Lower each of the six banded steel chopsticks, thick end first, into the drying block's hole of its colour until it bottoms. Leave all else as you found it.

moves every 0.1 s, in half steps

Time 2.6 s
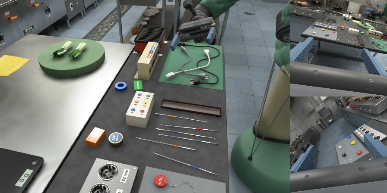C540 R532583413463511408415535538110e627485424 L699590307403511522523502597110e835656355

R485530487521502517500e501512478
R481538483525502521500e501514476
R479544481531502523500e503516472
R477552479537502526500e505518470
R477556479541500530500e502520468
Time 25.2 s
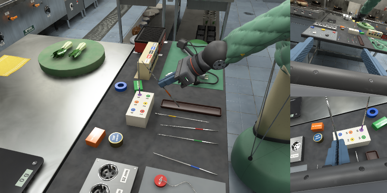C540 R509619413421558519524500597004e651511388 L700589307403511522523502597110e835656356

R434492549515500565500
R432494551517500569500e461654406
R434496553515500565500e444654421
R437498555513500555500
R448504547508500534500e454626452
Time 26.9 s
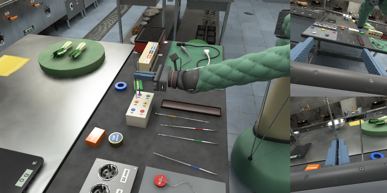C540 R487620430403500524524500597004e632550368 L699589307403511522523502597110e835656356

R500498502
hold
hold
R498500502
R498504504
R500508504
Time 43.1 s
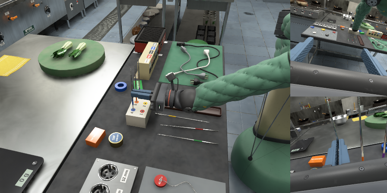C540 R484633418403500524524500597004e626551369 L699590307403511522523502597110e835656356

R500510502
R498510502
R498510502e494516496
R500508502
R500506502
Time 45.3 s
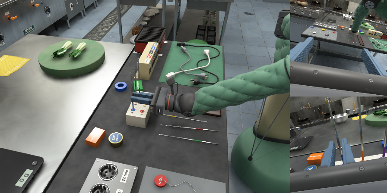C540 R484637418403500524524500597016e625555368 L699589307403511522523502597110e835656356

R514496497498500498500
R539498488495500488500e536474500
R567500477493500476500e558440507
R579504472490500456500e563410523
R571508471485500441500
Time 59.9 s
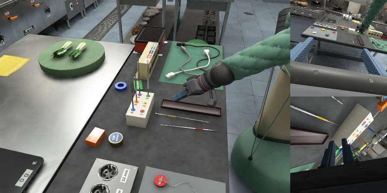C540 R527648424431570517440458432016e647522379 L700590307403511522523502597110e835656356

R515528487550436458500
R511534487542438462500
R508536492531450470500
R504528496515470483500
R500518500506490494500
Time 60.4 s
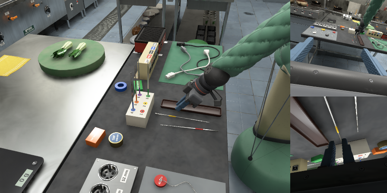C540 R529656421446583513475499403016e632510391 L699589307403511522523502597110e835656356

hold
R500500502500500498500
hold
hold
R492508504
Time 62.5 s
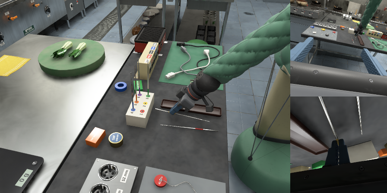C540 R524662423446583514463491408004e625516389 L699590307403511522523502597110e835656356

R500456508459572518500
R500464506453578522500
R500466506453578522500
R500466504451578522500
R500466504451576524500
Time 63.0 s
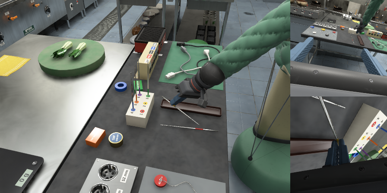C540 R524652424442579519421451463004e631509393 L699590307403511522523502597110e835656356

R500468504451574524500
R500466502451576526500
R498468502449576526500
R498468500449576528500
R496468498447574531500
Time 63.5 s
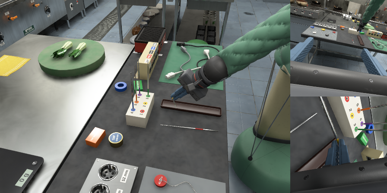C540 R524644424439575525437435543004e640510390 L700590307403511522523502597110e835656356

R496468496447572531500
R494468498449570530500
R492468498447570533500
R490468496447570533500e561576441
R488468497447568533500e563590437
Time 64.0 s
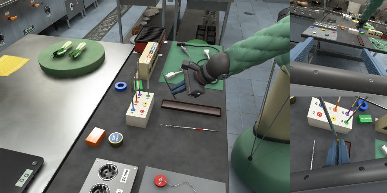C540 R523636423436570531501460592004e653518382 L700590307403511522523502597110e835656356

R486464495450566534500e561600437
R482462495455558532500e555604439
R478464497467542524500e538588450
R478474501481522513500e516562467
R484484505492510506500e507542480
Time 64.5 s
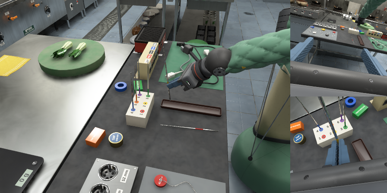C540 R519628421435567535546497589004e662534372 L700590307403511522523502597110e835656356

Re507532486
R498496504500500500500
hold
R496500504
R480500509500500502500
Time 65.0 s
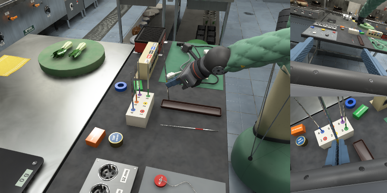C540 R518626421435567536548500588004e662534372 L700590307403511522523502597110e835656356

R459500514502500508500
R425504524509500516500
R403510529513500521500
R417522526509500518500
R447528519
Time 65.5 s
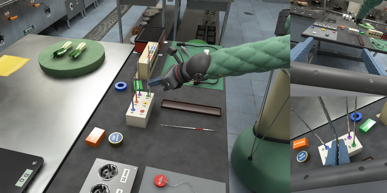C540 R500629426428556540548500588004e648544368 L699590307403511522522502597110e835656356

R477520511
R492510506
R500502504500500500500
hold
hold
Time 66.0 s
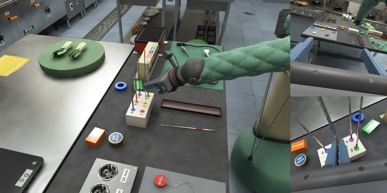C540 R498632427427555540548500588004e643545368 L700590307403511522523502597110e835656356

hold
R498500504
hold
R498500504
R498500504
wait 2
R498500504
R498504504
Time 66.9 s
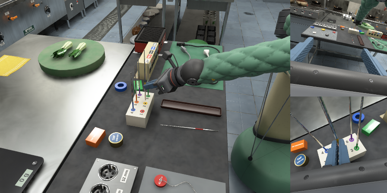C540 R497633427427555540548500588004e643545368 L700590307403511522523502597110e835656356

R498508504
R498510504
R498510502
R500510502
R500510504
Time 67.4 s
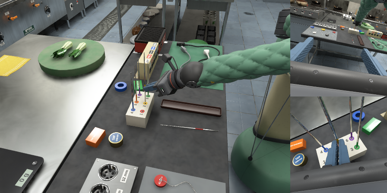C540 R497635427427555540548500588004e642546367 L699590307403511522523502597110e835656356

R498508504
R498506504
R498506504
R500506504
R500506504
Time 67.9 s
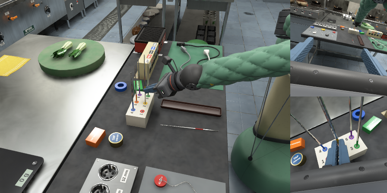C540 R497638427427555540548500588004e641547367 L699590307403511522523502597110e835656356

R498508504
R498510504
R498512502
R498510502
R498510504
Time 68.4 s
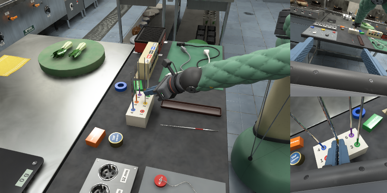C540 R497640427427555540548500588004e640548367 L699590307403511522523502597110e835656356

R500510504
R500510504
R498510504
R498510504
R498510504
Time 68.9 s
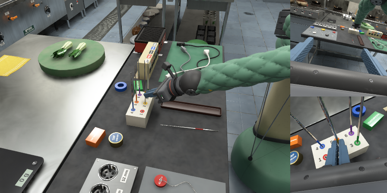C540 R497643427427555540548500588004e639549367 L699590307403511522523502597110e835656356

R500512504
R500512504
R498510504
R498510504
R498510502
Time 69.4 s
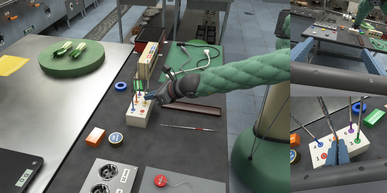C540 R497647427427555540548500588004e637551367 L699590307403511522523502597110e835656356

R498510502
R500508504
R500508504
R498506504
R498506504
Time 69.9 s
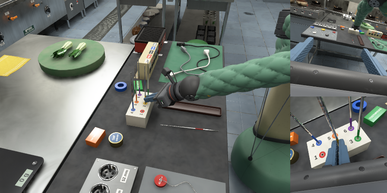C540 R497649427427555540548500588004e636552366 L699590307403511522523502597110e835656356

R500506504
R500506504
R500508504
R498512504
R498500504500500498500
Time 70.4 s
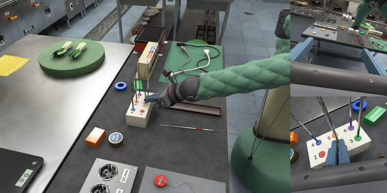C540 R497650427426554540548500588004e636553366 L700590307403511522523502597110e835656356

hold
hold
R500500504
hold
hold
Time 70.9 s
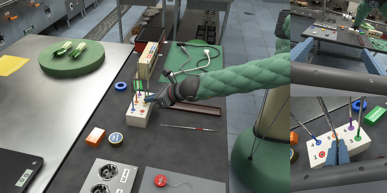C540 R497650427426554540548500588004e637553366 L699590307403511522523502597110e835656356

R498500504500500498512
hold
hold
hold
R504498502
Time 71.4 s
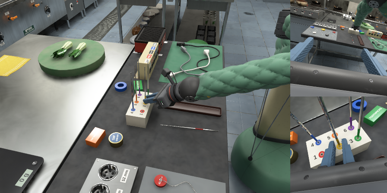C540 R497650427427555540548500588016e636553366 L699590307403511522523502597110e835656356

R510498498
R527496489496498494500
R551494476489494481500e523438519
R567490471485488471500e516394541
R567492471482484461500
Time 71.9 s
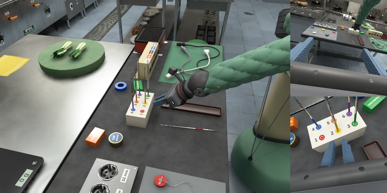C540 R509649421434568532543500590016e639536373 L700590307403511522523502597110e835656356

R561498473480484453500e485404559
R559502471477482445500e481424553
R568510467477476435500e469438554
R578516462476474427500e447446557
R570530467480474427500
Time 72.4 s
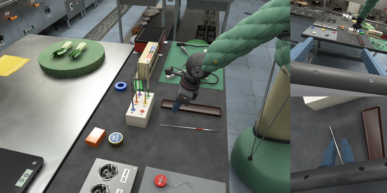C540 R527651412476597506524500597016e630510392 L700590307403511522523502597110e835656356

R553544475485478437500
R529544487490486458500
R510530496
R502512500
R502500502500500498500
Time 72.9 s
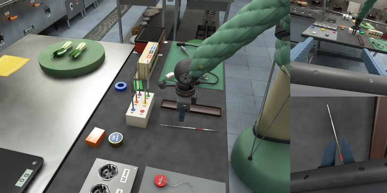C540 R532659409500600500515500599016e616510397 L699590307403511522523502597110e835656356

L504496504
hold
hold
hold
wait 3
R510504498
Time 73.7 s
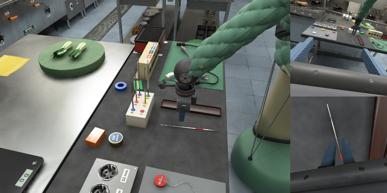C540 R532659409500600500515500599016e616510397 L699590307403511522523502597110e835656356

R520514493
R529530489
R531542486
R524540491
R512530497
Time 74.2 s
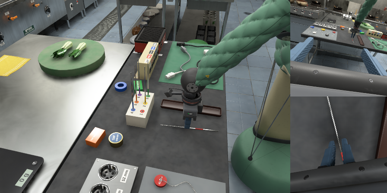C540 R539667406500600500515500599016e616513395 L699590307403511522523502597110e835656356

R504518502
R502508502500500500484
hold
L500498502
R500498502
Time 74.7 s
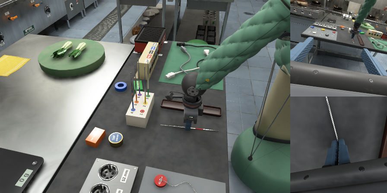C540 R539670405500600500515500599004e615514394 L699589307403511522523502597110e835656356

hold
hold
hold
R500492502
R500482502
R496458502500502506500
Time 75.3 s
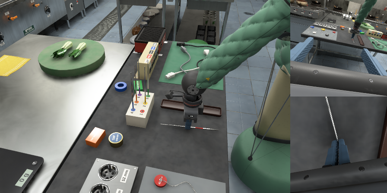C540 R539668405500600500515500599004e616513394 L699590307403511522523502597110e835656356

R492432504501502514500
R484408505505502530500
R476396507508504546500e627486474
R468394508511506554500e633500468
R460394510511506558500e628518462
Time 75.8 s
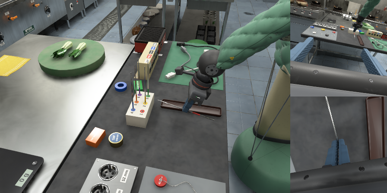C540 R533643407466594507519500598004e640506393 L700590307403511522523502597110e835656356

R451400512513506557500e614536454
R445406515513506555500e594548453
R437416515510504552500e564554455
R433430517510504544500e534554458
R443454517507504528500e506542468
